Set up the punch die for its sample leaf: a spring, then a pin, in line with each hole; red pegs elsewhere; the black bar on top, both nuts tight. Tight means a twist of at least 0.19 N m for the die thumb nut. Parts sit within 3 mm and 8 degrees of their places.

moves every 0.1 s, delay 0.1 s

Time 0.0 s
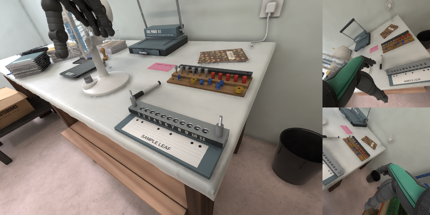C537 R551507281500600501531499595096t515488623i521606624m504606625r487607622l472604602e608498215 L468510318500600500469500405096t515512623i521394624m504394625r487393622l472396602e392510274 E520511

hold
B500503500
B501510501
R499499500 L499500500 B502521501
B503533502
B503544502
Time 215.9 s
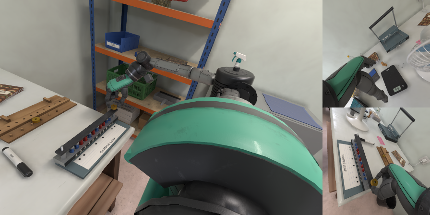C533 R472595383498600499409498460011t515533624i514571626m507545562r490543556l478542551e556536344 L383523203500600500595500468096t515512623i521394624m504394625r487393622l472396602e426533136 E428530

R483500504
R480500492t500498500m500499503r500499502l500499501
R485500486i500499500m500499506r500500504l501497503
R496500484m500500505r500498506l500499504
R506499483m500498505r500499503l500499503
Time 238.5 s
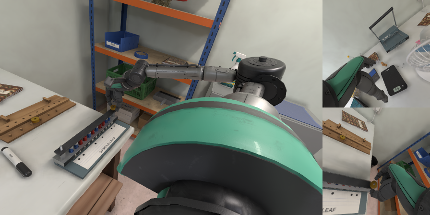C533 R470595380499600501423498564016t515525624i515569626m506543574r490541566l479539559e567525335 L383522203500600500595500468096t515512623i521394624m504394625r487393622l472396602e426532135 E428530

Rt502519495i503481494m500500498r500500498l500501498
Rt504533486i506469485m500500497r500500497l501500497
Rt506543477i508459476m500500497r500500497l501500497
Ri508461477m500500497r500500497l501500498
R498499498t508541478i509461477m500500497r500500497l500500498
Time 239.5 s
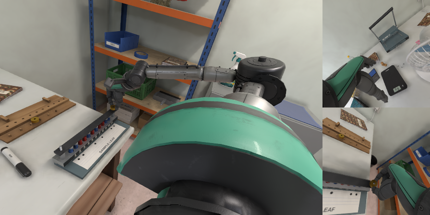C533 R471596381499600502425498566005t512533623i515562624m507544567r490541559l479540553e567525335 L383522203499600500595501468096t515512623i521394624m504394625r487393622l472396602e426532135 E428530

R497499497500515500500t510540479m500500497l500501498
R497499497500517500500
R498499498500518500500t512539479m500501498r499501499l500501499
R498499498500519501500
R498499498500519500500t514538480i508463479r500502499
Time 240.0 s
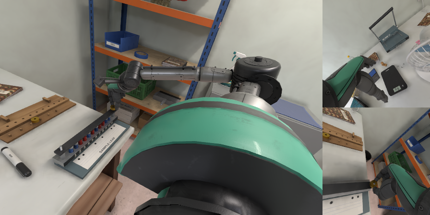C533 R471596381499600502446498584004t509534622i516561624m507544563r490542556l478542551e565526337 L383522203499600500595501468096t515512623i521394624m504394625r487393622l472396602e426532135 E428530

R497499497500519500500
R497499497500519500500
R498499497500519500500t518537480i507464480
R498499497500518500500
R498498496500514500500t521536481i507466481
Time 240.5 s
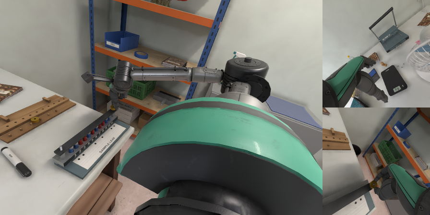C533 R471596380499600502476498597002t505535622i517560624m507545562r490543556l478542551e560529340 L383522203499600500595500468096t515512623i521394624m504394625r487393622l472396602e426532135 E428530

R498498496500510500500
R498499497500507500500i506467482
R497499497500507500500t522535482i507468483
R497499497500507500500t522534482i506469484
R497499497500507500500t523534482
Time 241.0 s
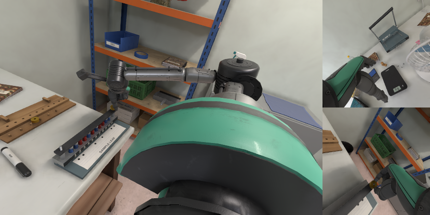C533 R471596380500600502491498600003t506535622i516560624m507545562r490543556l478542551e557530342 L383522203499600500595501468096t515512623i521394624m504394625r487393622l472396602e426532135 E428530

R497499497500506500500t523534483i506470485
R496498497500506500500t511531485i506469483
R492498497500506501500t505524488i505474486
R492498499500506500500t502519491i504480490
R494498498500506501500t504516493i504481491
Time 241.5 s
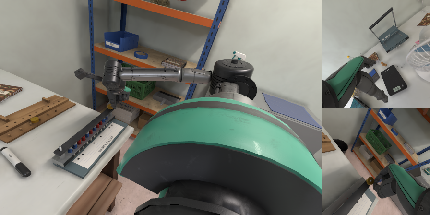C533 R472596380500600502503498600000t514545619i517551622m507545562r490543556l478542551e554531343 L383522203499600500595501468096t515512623i521394624m504394625r487393622l472396602e426532135 E428530

R495498498500507501500t501491505i499508503m500499512r500497510l501497509
R496499498500511501500t502500501i500498499m500499510r500497509l501498507
R496499499500514500500t503506498i502491496m500500503r500499503l500500503
R497500500500511500500t501505499i501493498m500500497r500500497l501500498
Rt501501500i500497499l501501498
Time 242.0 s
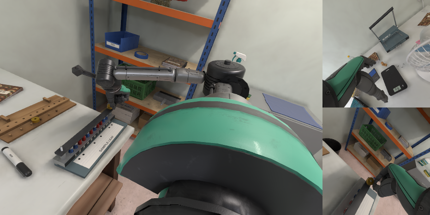C533 R471596380500600502520498598000t515545621i517553623m507544570r490541562l479540557e550534346 L383522203499600500595501468096t515512623i521394624m504394625r487393622l472396602e426532135 E428530

Rt501499501i500500501m500500497r500500497l501501498
R498499499t501498501i500502501m500500497l500500498
Rt501497502i500502501m500501498r499501499l500500498
R499499499500499500500t501496501i500503500l500500499
R499499500500498500500t501491502i499507501m500500502r500500502l500500502
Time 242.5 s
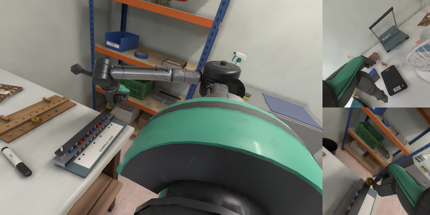C533 R471596380500600502522498598000t515542623i517555624m507544566r490541559l479540553e550534346 L383522203500600500595500468096t515512623i521394624m504394625r487393622l472396602e426532135 E428530

R499498500500498500500t500485501i498512501m499501504r500498504l500499503
R499498500500498500500t500485501i499512501m499499507r500499506
R500499500500497500500t500489500l500500502
R501500500500496500500t500495500m500499504r500501503l500500502
R501500500500492500500
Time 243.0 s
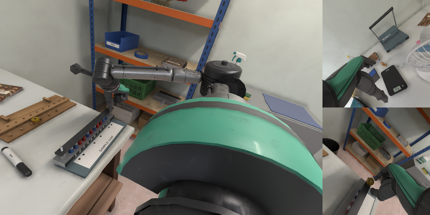C533 R470595380500600502518498598016t515525624i516569625m506543573r490540565l478540557e551534345 L383522203500600500595500468096t515512623i521394624m504394625r487393622l472396602e426532135 E428530

R500500500500486500500r500500501l500500502
R500499500500482500500
R501499500499481500500l501500501e517493492
R501499500499480500500
R500500500500480500500
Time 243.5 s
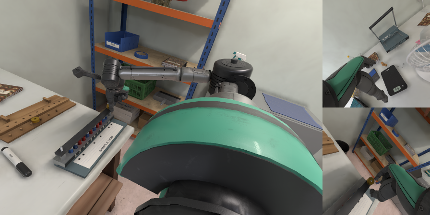C533 R470595380500600502492498600018t515524624i516569625m506543574r490540566l479540559e557530342 L383522203500600500595500468096t515512623i521394624m504394625r487393622l472396602e426532135 E428530

R500500500500480500500
R500500500500480501500
R501499500499480501500
R501499500499481500500
R500499501500481500500
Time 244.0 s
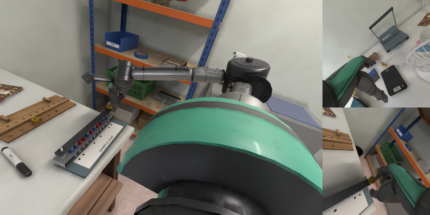C533 R470595380499600501458498591018t515524624i515570626m506543574r490540566l479540559e563526338 L383522203500600500595500468096t515512623i521394624m504394625r487393622l472396602e426532135 E428530

R499500500500480500500e509498494
R500500500499480501500
R499500499499480501500
R499500498500480501500i500499500
R498499498500480500500
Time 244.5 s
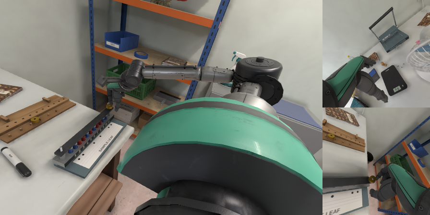C533 R471595380499600501430498572018t515524624i514571626m506543574r490540566l479540559e567525335 L383522203499600500595501468096t515512623i521394624m504394625r487393622l472396602e426532135 E428530

R498499497499480500500
R498500497499479500500i501497499
R499500497499479500500i502495499
R499500497499479500500i502493499
R499500496499480500500i502492499
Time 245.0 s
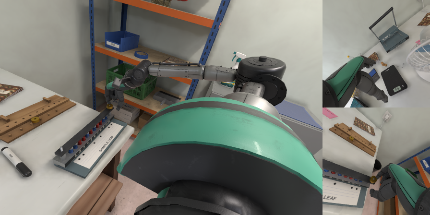C533 R471595381499600501410498544020t515524624i514575626m506543574r490540566l479540559e567525335 L383522203500600500595500468096t515512623i521394624m504394625r487393622l472396602e426532135 E428530

R499500495499479500500i502491499
R498500494499479500500i503490499
R498500492498478500500i503489498
R498500491498478500500i503489498
R498500490498478499500i503488498
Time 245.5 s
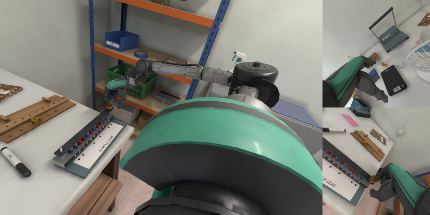C533 R471595382498600502401497513020t515524624i514574626m506543574r490540566l479540559e565530337 L383522203500600500595500468096t515512623i521394624m504394625r487393622l472396602e426532135 E428530

R499499489498478499500i503487498
R502499492499478499500i504485498
R503499496499478500500
R503500499499479500500i502486497
R503500501499482499500
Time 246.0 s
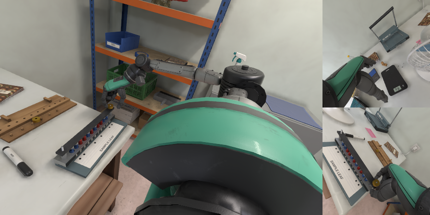C533 R470595380497600500403497477018t515524624i517570626m506543574r490540566l479540559e560534341 L383522203500600500595500468096t515512623i521394624m504394625r487393622l472396602e426532136 E428530

R503500501500486499500
R503499501500491499500
hold
R503499502499498499500i499492498
hold
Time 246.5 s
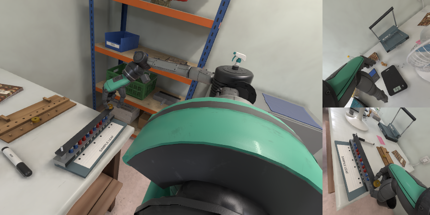C533 R470595380498600499409498460017t515524624i517568625m506543574r490540566l479540559e557535343 L383522203500600500595500468096t515512623i521394624m504394625r487393622l472396602e426532136 E428530

R502500502
Ri499493498
hold
R502499502
Ri499494499
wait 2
Ri499494499
Rt500498500i499496499
R501491502i499497499
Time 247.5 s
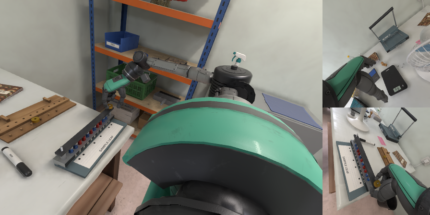C533 R470595380498600499409498458017t515523624i515568625m506543574r490540566l479540559e557535343 L383522203500600500595500468096t515512623i521394624m504394625r487393622l472396602e426532136 E428530

R500482501t500499500
R495484503i499497499
R489496504i500502500
R490508504i500504501
R495514502i500504501
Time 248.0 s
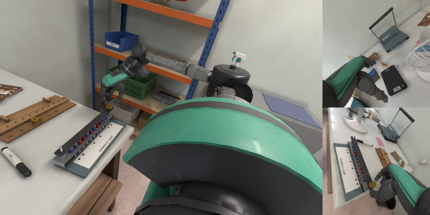C533 R467591381498600499409498459019t515522624i515569625m506543574r490540566l479540559e554535344 L383522203500600500595500468096t515512623i521394624m504394625r487393622l472396602e426532135 E428530

R500512501
R501507500501500500500
hold
hold
hold
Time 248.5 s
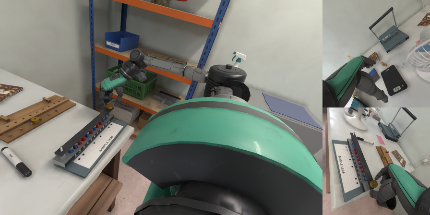C533 R467595381499600500409499459020t515522624i515571626m506543574r490540566l479540559e554536344 L383522203500600500595500468096t515512623i521394624m504394625r487393622l472396602e426532135 E428530

R499501499t500505500i500494500
R499503499t500511500i501489500
Rt501506499i501494498
Rt502519494i503480493m500500497r500500498l500500499
Rt504534485i506467484r500500497l500500497
Rt505542478i508459476m500500497r500500497
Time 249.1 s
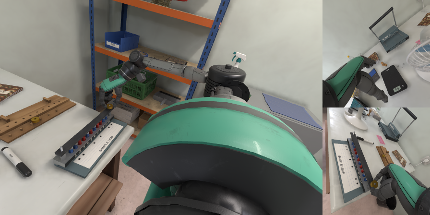C533 R466596381499600499409499459008t515530623i516563625m506543573r490540565l479540558e554536344 L383522203500600500595500468096t515512623i521394624m504394625r487393622l472396602e426532135 E428530

Rt506541478m500500497r500500497l501500498
Rt506541478m500500497r500500497l501501498
Rm500500497r500500497l501501498
R500499500500501500500m500500497r500500497l500500498
R500499500500503500500m500500497r500500497l500500498
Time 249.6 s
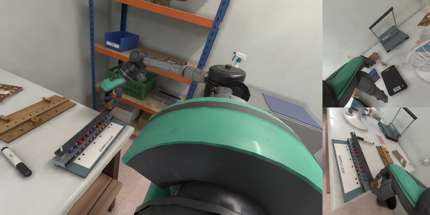C533 R466596381499600499409499459006t514532623i516563625m506544568r490540561l479541554e554536344 L383522203500600500595500468096t515512623i521394624m504394625r487393622l472396602e426532135 E428530

R500499500500506500500
R500499500500511500500t507540478m500500497r500501498l500501498
R500499499500515500500
R500499499500518501500
R500499500501519501500m500501499r499501499l500501499
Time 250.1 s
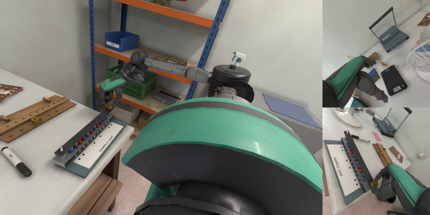C533 R466596381499600499403498475006t514532623i516563625m506544564r490541557l479541552e558534342 L383522203500600500595500468096t515512623i521394624m504394625r487393622l472396602e426532135 E428530

R499499500501519500500e511496494
R499499500500519500500
R500500500500519500500r500502499
R500500500500519500500
R500500500501519499500
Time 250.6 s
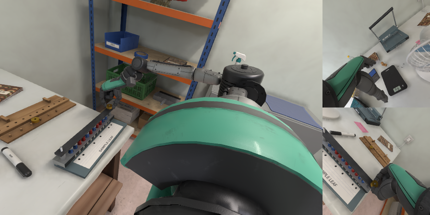C533 R466596381498600500400498508007t515532623i516563625m506545563r490542556l478542551e563531339 L383522203500600500595500468096t515512623i521394624m504394625r487393622l472396602e426532135 E428530

R500500500500519500500
R500500500500519500500
R500500500500519500500e504496497
R500500500500519500500
R500499500500519500500
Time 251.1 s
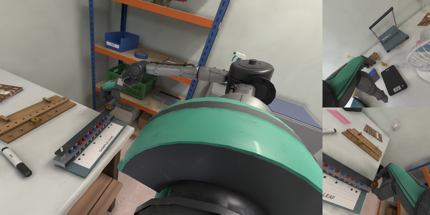C533 R466596381498600501408498539007t515532623i516563625m506545563r490543556l478542551e565528338 L383522203500600500595500468096t515512623i521394624m504394625r487393622l472396602e426533135 E428530

R500499500500519500500
R500500500500519499500
R500499500500519500500
R500499500501519500500
R500500500501519500500
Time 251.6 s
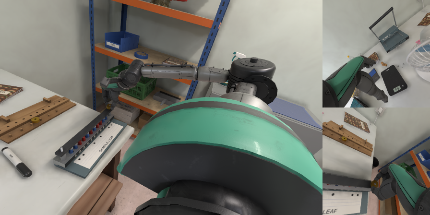C533 R466596381498600501425498567007t515532623i516563625m506545563r490543556l478542551e564527338 L383523203500600500595500468096t515512623i521394624m504394625r487393622l472396602e426533135 E428530

R500499500500519500500
R500499500500519500500
R500499500500519500500
R500499500500519500500
R500499500500519500500
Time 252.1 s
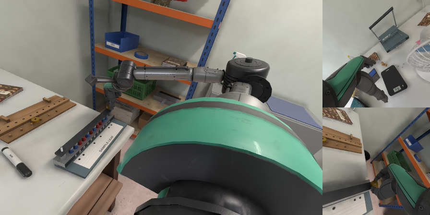C533 R466596381499600501451498587007t515532623i516563625m506545563r490543556l478542551e561528340 L383522203500600500595500468096t515512623i521394624m504394625r487393622l472396602e426532135 E428530

R500499500501519499500
R500499500501519499500
R500499500500519500500
R500499500500519500500
R500499500500519500500
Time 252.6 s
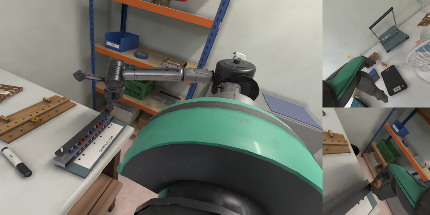C533 R466596381499600502482498598007t515532623i516563625m506545563r490543556l478542551e555532344 L383522203500600500595500468096t515512623i521394624m504394625r487393622l472396602e426532135 E428530

R500499500500519499500
R500499500500519500500
R501499500500517500500
R501499500501511500500t508541478i508460477
R501499500500505499500
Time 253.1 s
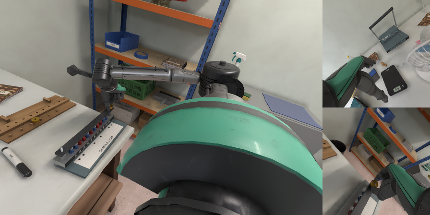C533 R466596381500600502513498599007t514532623i516563625m506545563r490543556l478542551e548535346 L383523203500600500595500468096t515512623i521394624m504394625r487393622l472396602e426532135 E428530

hold
hold
R501498500500499500500t506532486i506468485
R501497500500498500500t502512497i502488497
R501497500500498500500t499500500i500501500
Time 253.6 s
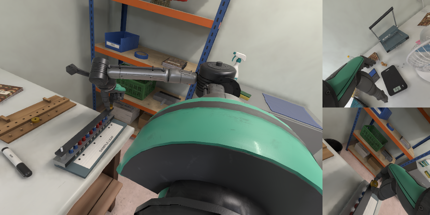C533 R466596381500600501514498599007t515531624i515563625m506545563r490543556l478542551e548535346 L383523203500600500595500468096t515512623i521394624m504394625r487393622l472396602e426533135 E428530

R501497500500498500500t499499500i500501500
R501498500500497500500t499499499i500502499
R500499499500494500500t500499499i500502500
R500500499500489500500t500495499i500505500m500500502r500499501l500499501
R500500500500484500500t500494500m500499506r500499502l500500503
